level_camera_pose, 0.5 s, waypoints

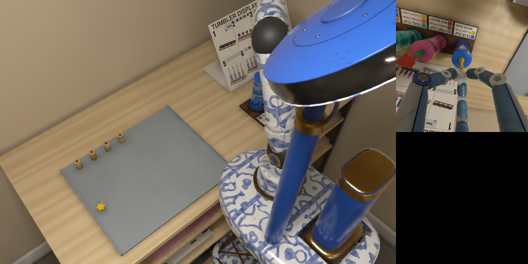R 222 962 1091, -1 100 0, -93 0 -37, 21, tips 0 -20 146, 15 8 145, -16 9 145. Base. Camera 2084, -1 79 62, 100 2 0
R556740523499600500407500463021t500500500i500500500m500500500 B500500500

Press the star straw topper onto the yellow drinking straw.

R555748522500600501407500463006t500522488i478482484m521483485
